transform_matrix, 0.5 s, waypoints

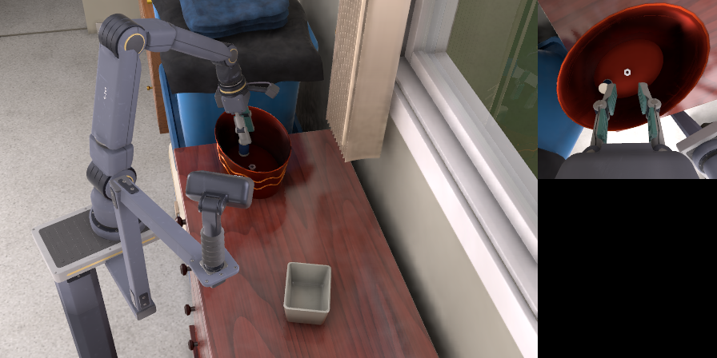R 472 37 127, 18 -16 -97, -65 -76 1, 36. Camera -183 -1033 1203, 40 59 -70, 84 -54 3
matrix: 0.736 -0.653 0.176 0.472 -0.634 -0.757 -0.159 0.037 0.237 0.005 -0.972 0.127; gripper: 0.036

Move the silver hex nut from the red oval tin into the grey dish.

matrix: 0.699 -0.677 0.228 0.485 -0.645 -0.736 -0.206 0.026 0.307 -0.003 -0.952 0.025
